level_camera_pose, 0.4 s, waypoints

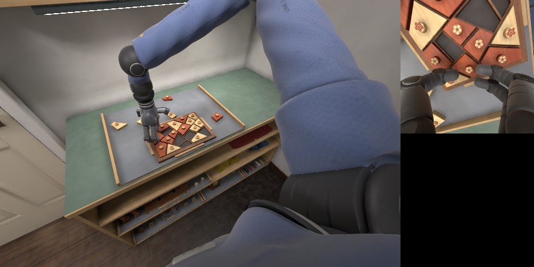R -218 552 515, -2 100 2, 4 2 -100, 31, tips 0 -28 158, 15 26 159, -15 26 160. Base. Camera 1433, 0 73 69, 100 0 0
R446638379498600502504502400031t500500500i500500500m500500500 B500500500

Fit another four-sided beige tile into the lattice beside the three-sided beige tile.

R413636392499600501526501404029t500501500i500499501
